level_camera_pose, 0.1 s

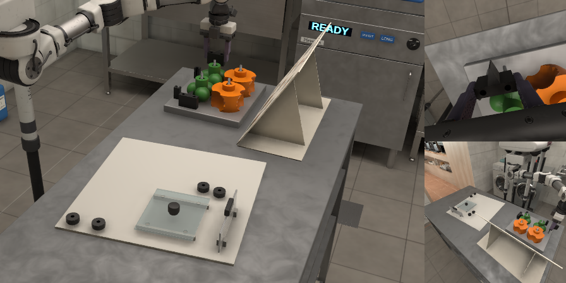R 53 776 1845, 0 100 0, 93 0 -36, 59. Base. Camera 1760, 3 52 86, 100 -5 0
R513694711500600500593500464059 B500500500

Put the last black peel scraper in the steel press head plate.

R513695711500600500593500464049
